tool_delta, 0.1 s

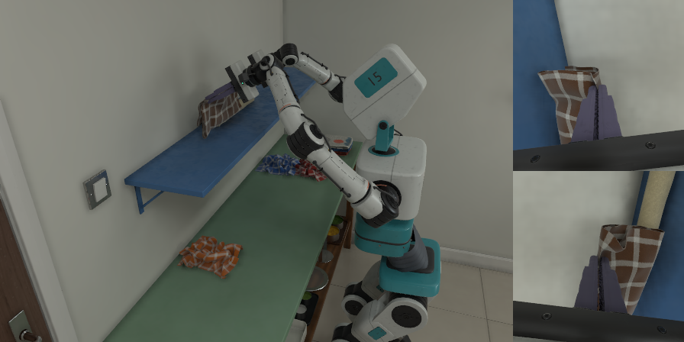R -107 407 1584, -82 47 32, 44 88 -17, 4. L -176 406 1402, -82 47 32, -44 -88 17, 2. Base. Camera 999, -2 44 90, 100 4 0

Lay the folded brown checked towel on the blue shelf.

R501508499500500500496 L499493500500500500498 B500500500
